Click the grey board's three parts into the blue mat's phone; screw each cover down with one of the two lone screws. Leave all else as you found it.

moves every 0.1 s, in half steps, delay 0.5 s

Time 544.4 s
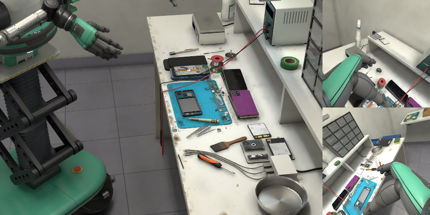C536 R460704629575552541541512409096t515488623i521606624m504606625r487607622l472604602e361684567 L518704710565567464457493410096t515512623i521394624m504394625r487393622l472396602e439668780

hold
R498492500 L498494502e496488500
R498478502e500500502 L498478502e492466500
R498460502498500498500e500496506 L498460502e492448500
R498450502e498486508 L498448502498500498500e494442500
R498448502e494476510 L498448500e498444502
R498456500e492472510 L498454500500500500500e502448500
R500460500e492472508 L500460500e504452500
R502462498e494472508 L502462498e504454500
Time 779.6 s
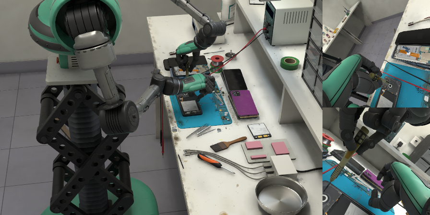C536 R541771649558579520575439526015t517526606i517568608m507544574r490540566l479539559e469727554 L523754667497600498589502454005t515464624i524444626m507443625r490458559l478460553e493686714

L498498502500392498500
L498498500500392498500e427492563
L496498500500394498500
L496500500500394496500
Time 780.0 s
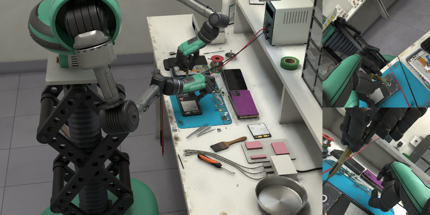C536 R541771649558579520575439526015t517526606i517568608m507544574r490540566l479539559e469727554 L523754668500600498597501523005t515464624i524444625m507443625r490459560l478460554e485688723

L496500498500394496500
L496498498500398496500
L498500498500404496500
L498500496500408496500e445504513
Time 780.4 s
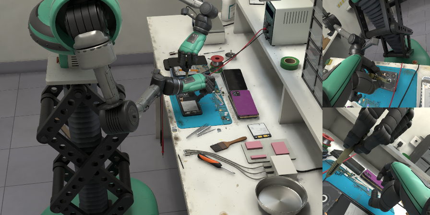C536 R541771649558579520575439526015t517526606i517568608m507544574r490540566l479539559e469727554 L523754668501600500551499586005t515464624i524444625m507443625r490459560l478460554e471687735

L498500494498410498500e444534499
L498500494500408498500e447556486
L500500496502404496500
L504498496502398494500
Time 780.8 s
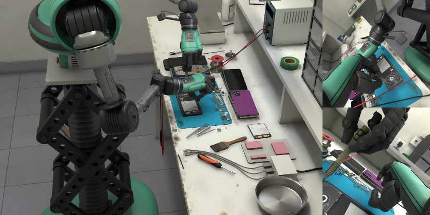C536 R541771649558579520575439526015t517526606i517568608m507544574r490540566l479539559e469727554 L522754668501600503477497597005t515464624i524444625m507443625r490459560l478460554e456683744

L506498496500394496500
L506500498500392496500
L504500500502390496500
L504500500504396498500
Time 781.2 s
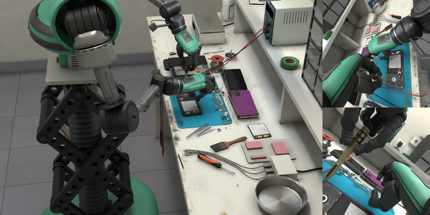C536 R541771649558579520575439526015t517526606i517568608m507544574r490540566l479539559e469727554 L522754667499600503421497561005t515463624i524444625m507443625r490459560l478460554e446692741

L502498498502414500500
L500500498502438500500
L500500500504468500500
hold
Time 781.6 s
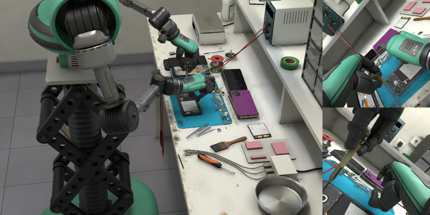C536 R541771649558579520575439526015t517526606i517568608m507544574r490540566l479539559e469727554 L523755667498600502401499488005t515463624i524444625m507443625r490459560l478460554e446710728

hold
R496496496496492494500t500499500i500501500 Lt501496499r500500501l501500501
R492492490490484490500 Lt502495499i499503499m499503499
R487486483487476485500 Lr500500499l501500500
